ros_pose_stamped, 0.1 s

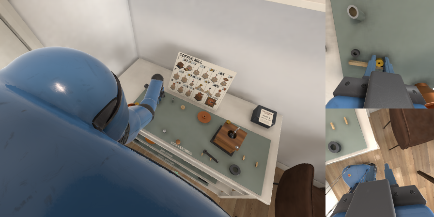R 366 -404 173, 26 2 -97, 9 -100 0, 28. L 520 493 26, 0 0 -100, -98 -20 0, 24. Base. Camera 82 47 882, 40 37 -84, 67 -74 0
right_pose: {position: {x: 0.3664, y: -0.4038, z: 0.1728}, orientation: {x: -0.990, y: -0.044, z: -0.130, w: 0.005}}
right_gripper: {position: 0.0282}
left_pose: {position: {x: 0.5200, y: 0.4933, z: 0.0264}, orientation: {x: 0.776, y: -0.631, z: 0.000, w: 0.000}}
left_gripper: {position: 0.0240}
base: {forward: 0.0000, left: 0.0000, turn_left: 0.000}

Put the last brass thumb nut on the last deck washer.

right_pose: {position: {x: 0.3664, y: -0.4039, z: 0.1727}, orientation: {x: -0.990, y: -0.044, z: -0.130, w: 0.005}}
left_pose: {position: {x: 0.5200, y: 0.4933, z: 0.0265}, orientation: {x: 0.776, y: -0.631, z: 0.000, w: 0.000}}
left_gripper: {position: 0.0188}
base: {forward: -0.0001, left: -0.0001, turn_left: 0.000}
